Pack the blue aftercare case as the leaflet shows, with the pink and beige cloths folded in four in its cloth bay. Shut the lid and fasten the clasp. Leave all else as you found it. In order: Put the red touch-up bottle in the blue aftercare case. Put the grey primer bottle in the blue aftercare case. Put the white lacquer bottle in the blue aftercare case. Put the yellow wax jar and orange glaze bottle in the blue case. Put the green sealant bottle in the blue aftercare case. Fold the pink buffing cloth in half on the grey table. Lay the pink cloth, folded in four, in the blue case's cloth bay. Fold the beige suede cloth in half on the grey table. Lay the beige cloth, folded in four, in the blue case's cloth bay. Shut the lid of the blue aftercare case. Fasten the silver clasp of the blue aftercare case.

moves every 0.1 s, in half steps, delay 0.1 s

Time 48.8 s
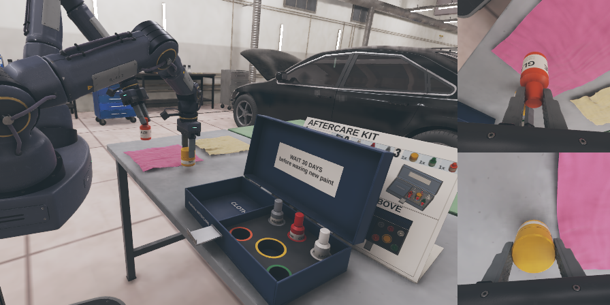C518 R471578491500600500449500586052e460487421 L427556510539591490524500597022e364440491

R527452440
R538462420
R543472407
R547480399500500500500
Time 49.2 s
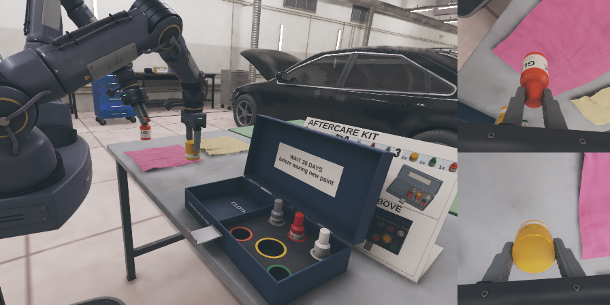C518 R479570476500600500449500586052e466476407 L427556510539591490524500597022e364440491

R546484401e529468418
R546488404
R547492402
R546496401
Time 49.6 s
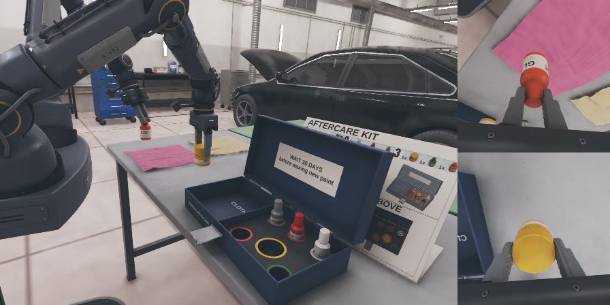C518 R490568454500600500449500586052e471469389 L427556510539591490524500597022e364440491

R547496399
R548496401
R548496401e510492426
R547498399
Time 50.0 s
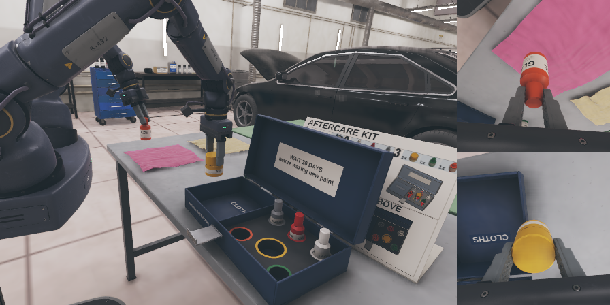C518 R500567433500600500449500586052e473465373 L427556510539591490524500597022e364440491

R547498399
R548496401
R547496402
R547496402
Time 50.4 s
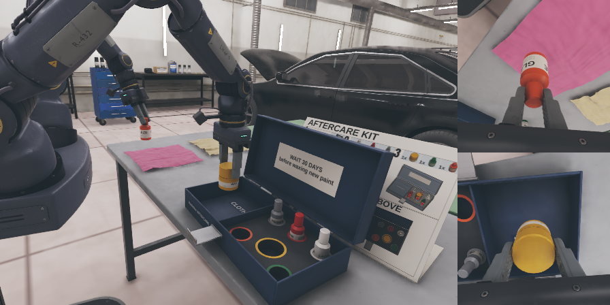C518 R511567411500600500449500586052e472464359 L427556510539591490524500597022e364440491

R548496401
R547496402e498508445
R547498399
R547498402
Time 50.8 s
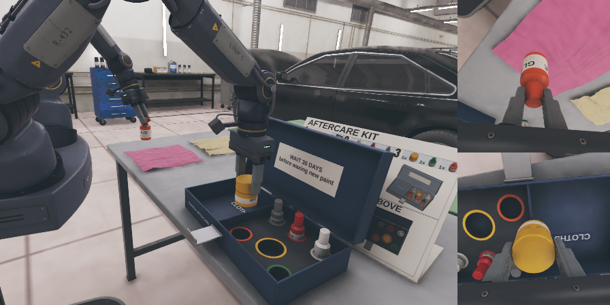C518 R522567389500600500449500586052e472465347 L427556509539591490524500597022e364440491

R545498405
R539508419
R530520440
R518532461
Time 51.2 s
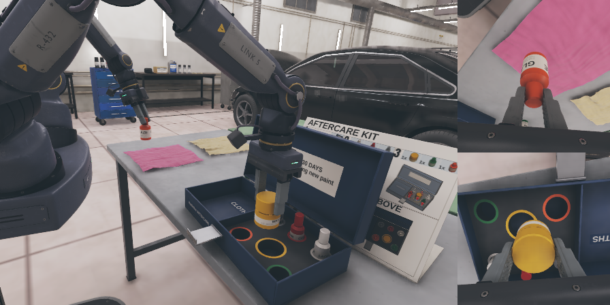C518 R530569372500600500449500586052e472469340 L427556509539591490524500597022e364440491

R508538481
R499532494
R498522499
R497510500
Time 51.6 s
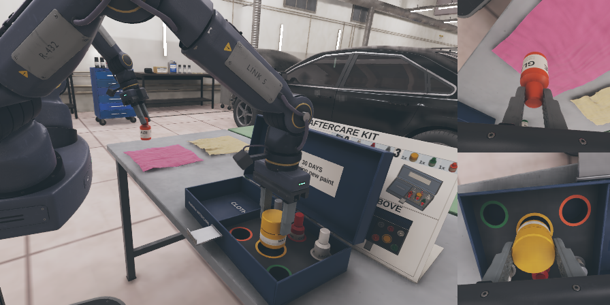C518 R532576369500600500449500586052e475473339 L427556509539591490524500597022e364440491

hold
hold
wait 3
R498498503
hold
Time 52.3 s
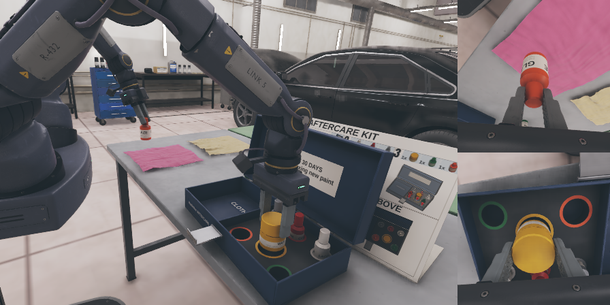C518 R532577369500600500449500586052e475473339 L427556509539591490524500597022e364440491

R497498500
hold
hold
R498502499
R498508499
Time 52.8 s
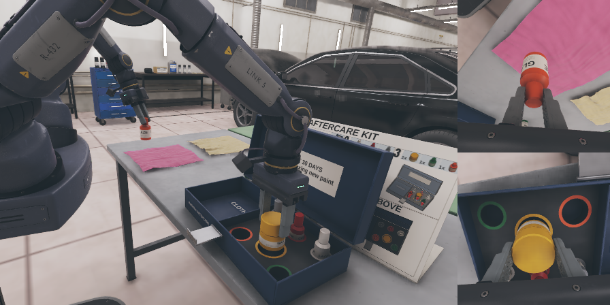C518 R531577370500600500449500586052e475473339 L427556509539591490524500597022e364440491

R498520499
R497528500
R497530500
R498526499e509522495
